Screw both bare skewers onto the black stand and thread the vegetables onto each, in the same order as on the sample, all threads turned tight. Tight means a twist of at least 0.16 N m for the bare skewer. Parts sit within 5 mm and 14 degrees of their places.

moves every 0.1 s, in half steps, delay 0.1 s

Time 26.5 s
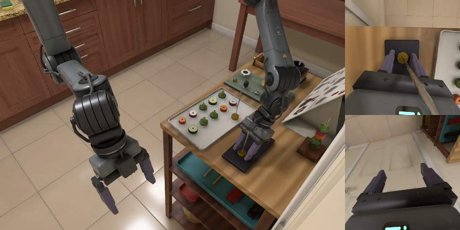C545 R478631320523594475573500569094e421603409 L560679384467591474441501580042e567565454

L504500499500410500500
L504498495498400499500
L505500498498396499500
L504500499498396499500
L504500499498396499500
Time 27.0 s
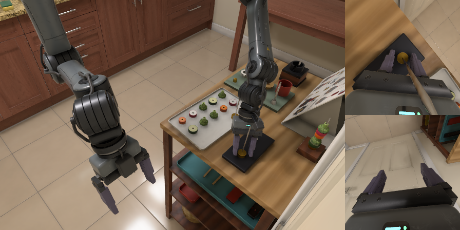C545 R478631320523594476573500569094e422603409 L562680384499591458400500503042e569573475

L504500499498396499500
L502502501500396500500
L501502503500396500500
L501502503498396499500
L501502504500396500500
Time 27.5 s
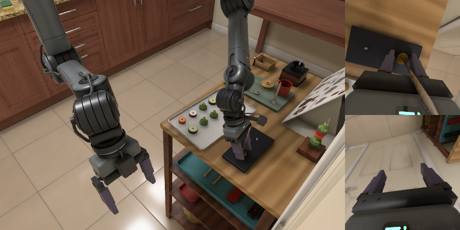C545 R478631320523594475573500569094e421603409 L563679385535591476444499417042e557585476

L499502504500396500500
L497500503501402498500
L495500502503422499500
L496502501502446501460
L498502499500472500460
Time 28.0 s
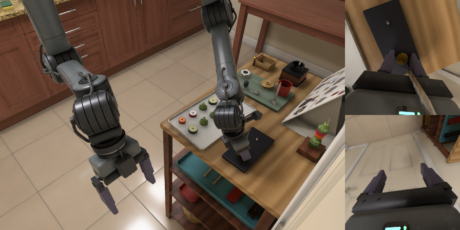C545 R478631320523594475573500569094e421603409 L563679386541591511527500404042e539591463

L498500499501492498460
hold
L499500497500502500465
hold
L500500500500506500500
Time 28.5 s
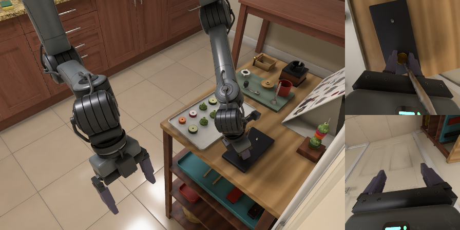C545 R478631320523594475573500569094e421603409 L563680386540590515535500406029e536590459

L501500498500536500500
L501500496500570500500
L502500494500590500500e557496562
L502500494500600500500
L500500494500604500500
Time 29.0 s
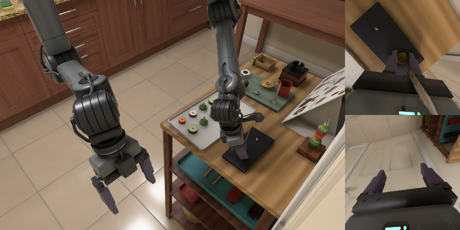C545 R478631320523594476573500569094e422603409 L563680385542590491480500402029e545590469

L499500496500604500500
L499500496503604499500
L499500497503604499500e558456516
L498500499501604498500
L498500499501604498500
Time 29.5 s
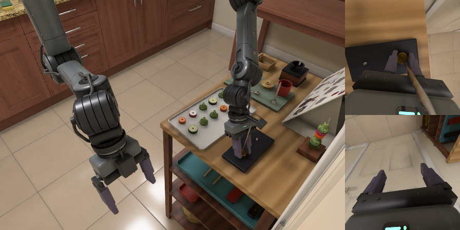C545 R478631320523594475573500569094e421603409 L562680384515590460407500464029e564580478

L497500501501604498500
L497500501501604498500
L497500503501604498500
L499502504501600498500
L501500504501580496500
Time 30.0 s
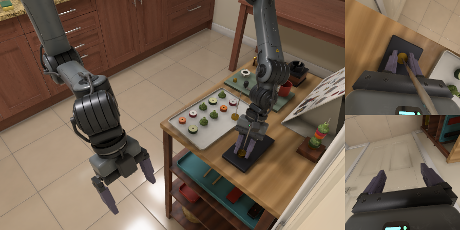C545 R478631320523594475573500569094e421603409 L560680384474590465420500559029e571568467

L501500503501556496514
L504500501501530498500
hold
hold
hold
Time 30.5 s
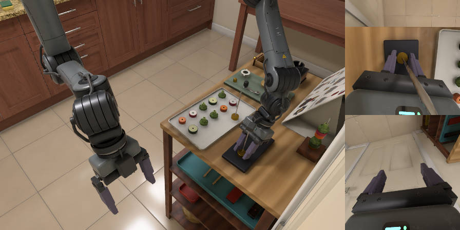C545 R478631320523594475573500569094e421603409 L560680385465591477445500584041e567564453

hold
L498500499500494500500
L499502497500464500500
L501502498500432500500
L504500499500410500500
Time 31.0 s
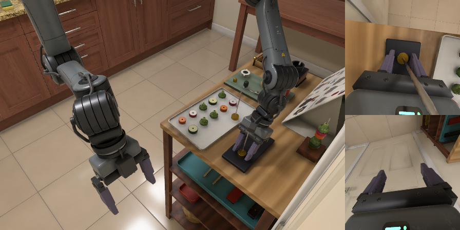C545 R478631320523594475573500569094e421603409 L560680384470591471430500572043e568565457

L507498498498398499500
L505498498498396499500
L504500499498396499500
L504500499498396499500
L504500501498398499500
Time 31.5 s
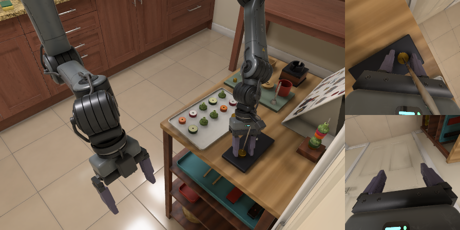C545 R478631320523594476573500569094e421603409 L562680384508591458402500483043e569575477

L502500501498396499500
L502502501500396500500
L501502503500396500500e422548469
L501502504500396500500
L498504506500396500500
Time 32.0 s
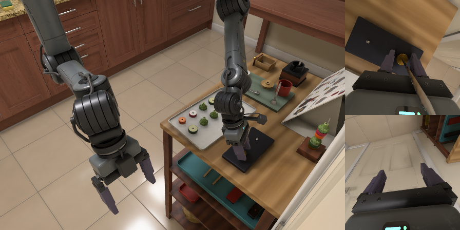C545 R478631320523594475573500569094e421603409 L563679385539591483462499408043e553587475

L497502503501402498500
L495500502503422499500
L496500501502446501500
L498500499500472500500
hold
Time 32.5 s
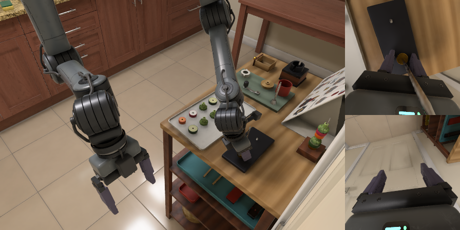C545 R478631320523594475573500569094e421603409 L563680386540591513531500405043e537591460

hold
hold
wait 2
L500500500500500500460
L500500500500506500460
L501500498500536500460
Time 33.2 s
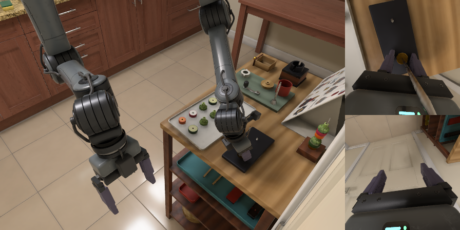C545 R478631320523594475573500569094e421603409 L563680386540591514534500406043e536591459

L501500496500570500500
L501500496500590500468
L502500494500600500500
L500500494500604500500e574470549
L499500496503604499500
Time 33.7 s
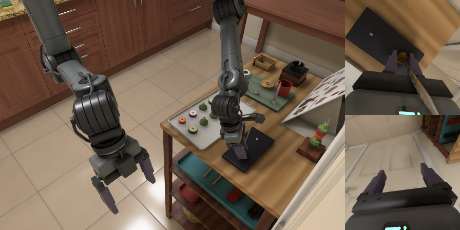C545 R478631320523594476573500569094e422603409 L563680385539590483461499408029e549589471

L499500496503604499500
L497500497502604501500
L497500497500604500500
L496500499501604498500
L496500499501604498500
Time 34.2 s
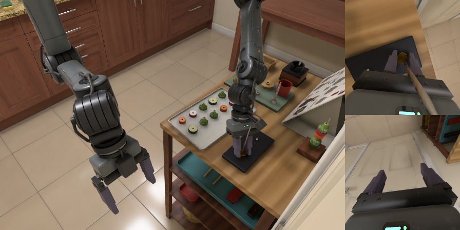C545 R478631320523594475573500569094e421603409 L561680384506591458401499484029e567576477

L497500501501606498500
L497500501501604498500
L497500503501600498500
L499500502501580498500
L501500503501554498514
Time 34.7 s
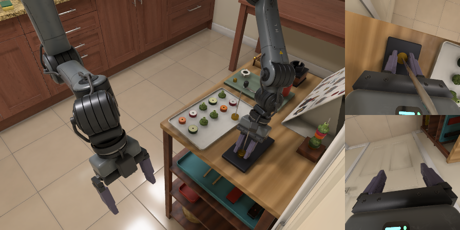C545 R478631320523594475573500569094e421603409 L560680384469590471431499572029e570566461

L502500501499528497500
hold
hold
hold
hold
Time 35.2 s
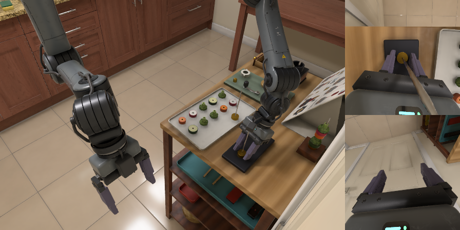C545 R478631320523594475573500569094e421603409 L560680385465591477445500584043e567564453

L499500497500494500500
L499500497500464500500
L501500498500432500500
L504500501500410500500
L505500498498400499500
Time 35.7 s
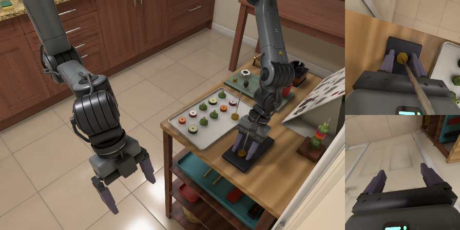C545 R478631320523594476573500569094e422603409 L561680384476591466419500559043e570566462

L505500498498398499500e488544570
L504500499498396499500
L506500500498396499500
L504500499498396499500
L502500501500396500500
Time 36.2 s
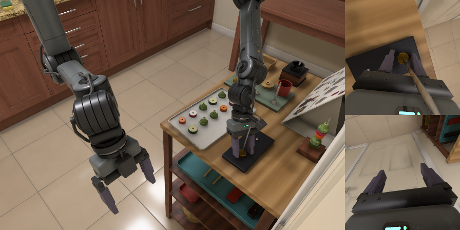C545 R478631320523594476573500569094e421603409 L562680384515591460407500464043e566577478

L501502503500396500500
L503502503501396498500
L499502504501398498500
L499502504500396500500
L497502503500400500500
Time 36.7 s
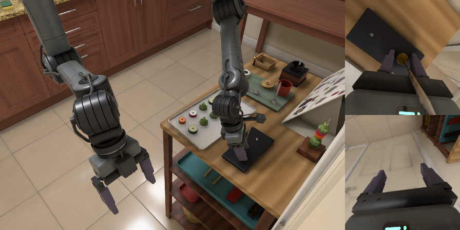C545 R478631320523594475573500569094e421603409 L563680385540591487471500404043e549589472

L495500502501422498500
L496500501501448498460
L497500501502472501460
L498500499500492500460
hold
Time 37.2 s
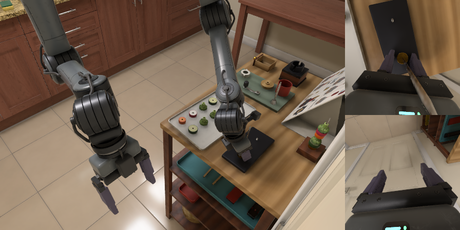C545 R478631320523594475573500569094e421603409 L563680386539591514535500406043e537591459

hold
L501500498500500500463
hold
L500500500
L500500500502506501500
L501500498502536501500
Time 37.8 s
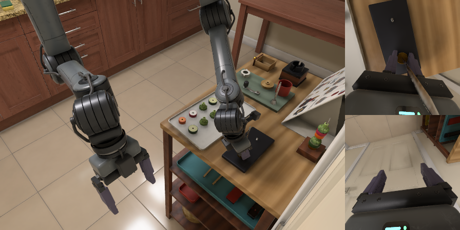C545 R478631320523594475573500569094e421603409 L563680386540591514535499406029e537591459

L501500496500570500500
L502500494500590500500e555494561
L502500494500600500500
L500500494500604500500
L499500496503604499500
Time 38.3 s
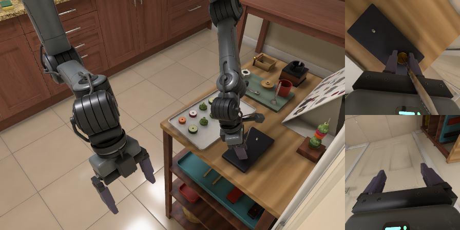C545 R478631320523594476573500569094e421603409 L563680385540591487470499405029e549589472

L499500496503604499500
L497500497501604498500
L497500497501606498500
L496500499501606498500
L496500499501604498500
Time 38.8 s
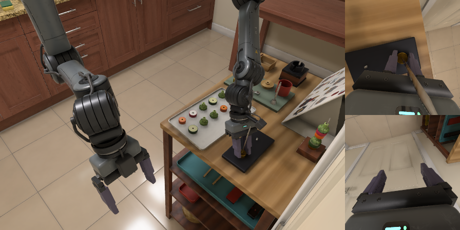C545 R478631320523594476573500569094e421603409 L562680384511590459403500474029e567576477

L497500501503604499500
L497502501501604498500
L497502503501600498500
L499500502501580498500
L501500503501556498514
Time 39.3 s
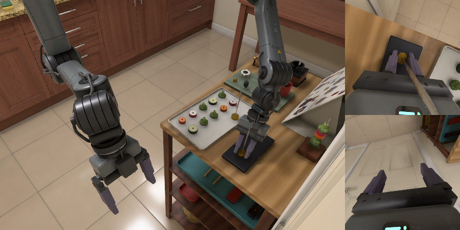C545 R478631320523594475573500569094e421603409 L560680384471590468425500567029e570566461

L502500501501528498500
hold
hold
hold
hold
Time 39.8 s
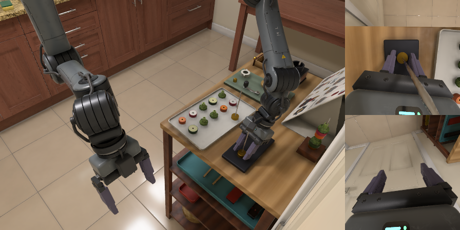C545 R478631320523594475573500569094e421603409 L560680385465591477445500583043e567564453

L498500499500496500500
L501502498500466500500
L503502499500432500500
L504500501498410499500
L505498498498400499500e505540589
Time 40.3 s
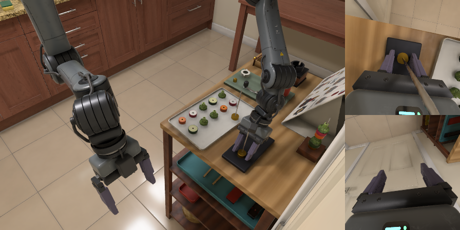C545 R478631320523594475573500569094e421603409 L560680384470591471430500572043e570566461

L505500498498396499500
L505500498498394499500
L504500499500396500500
L504500499500396500500
L502500501499396497500
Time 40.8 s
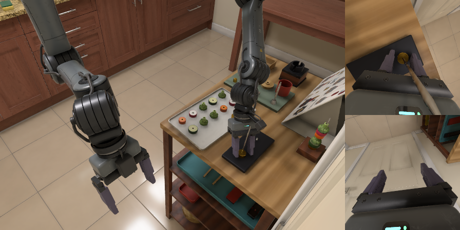C545 R478631320523594476573500569094e421603409 L562680384511591459404500473043e566577477

L501502503499396497500
L501502503500396500500
L501502503500396500500
L499502504501398498500
L496502505501402498500
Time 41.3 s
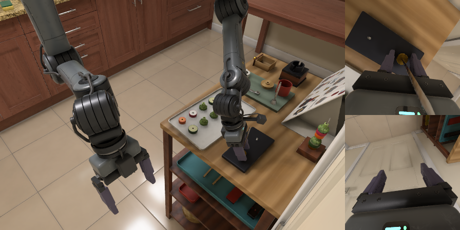C545 R478631320523594475573500569094e421603409 L563680385540591487471499404043e549589471

L495500502500422500500
L496500501502446501500
L497500501503472499500
hold
hold
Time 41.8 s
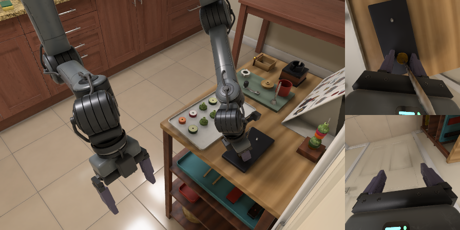C545 R478631320523594475573500569094e421603409 L563680386540591515535500406043e537591459

hold
L501500498498500499460
L501500498498508499460
L503500497500548500460
L502498494500592500500e556500566
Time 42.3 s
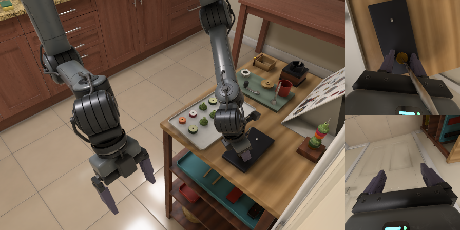C545 R478631320523594475573500569094e421603409 L563680386541590513533499405043e537591460

L501500498502610501500
L497502497501610503467
L497500497499590502500
L496500499500568500500
L498500499502556501500
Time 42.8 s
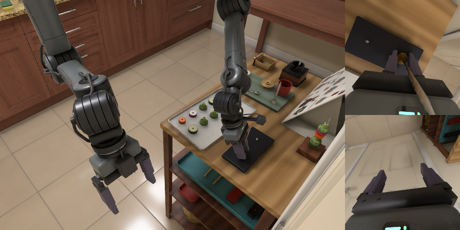C545 R478631320523594475573500569094e421603409 L563680384536590476445499416029e555586475

L498500499502554501500
L497500501501554498500
L497500501501554498500
L497500501503556499500
L499500502503556499500
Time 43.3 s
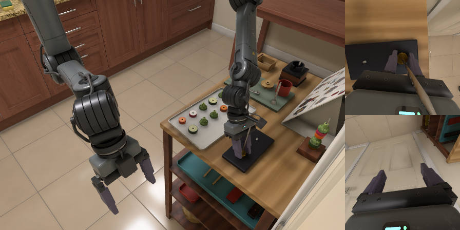C545 R478631320523594475573500569094e421603409 L562680384519590461410500455029e564579477

L499500502500554500500
L499500502500550500500
L501500503501532498500
hold
hold
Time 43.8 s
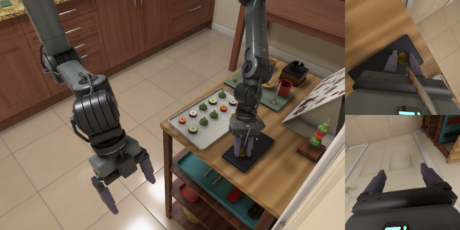C545 R478631320523594475573500569094e421603409 L561680384500590457400499498029e569573476

hold
hold
L501500503501516498500
L501500503501528498500
L502500501500520500500
L503500499500508500513
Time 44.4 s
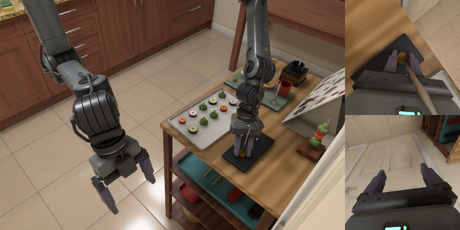C545 R478631320523594475573500569094e421603409 L561680384496590457400500510030e570572475

L502500501501502498500
hold
hold
hold
hold
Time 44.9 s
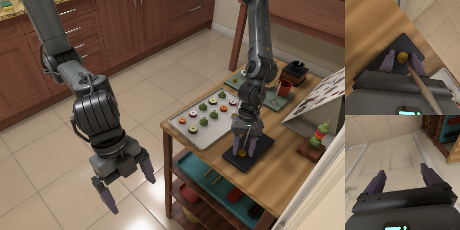C545 R478631320523594475573500569094e421603409 L561680384495590458401500513043e570572474

hold
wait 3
L500480506500494500500
L501458515500486500500
L504438525500480500500
L501422528500476500500e525478557
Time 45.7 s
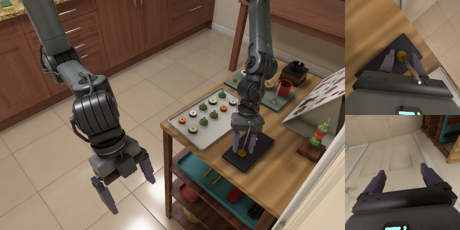C545 R478631320523594475573500569094e421603409 L561675386497590457400501508043e573570478

L500414530500476500500
L501416534502474501500
L503422541502470501500
L505432553500468500500
L507452572500464500500
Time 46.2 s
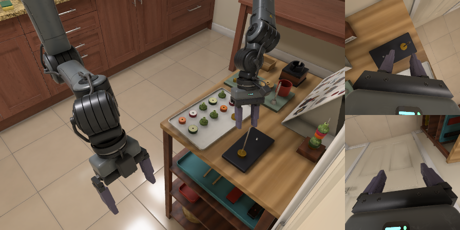C545 R478631320523594475573500569094e422603409 L562652395508591458402500482043e579563493

L508472585499460502500
L508488592499458502500
L510496592500460500500
L511500591500462500500
L509500584500464500500
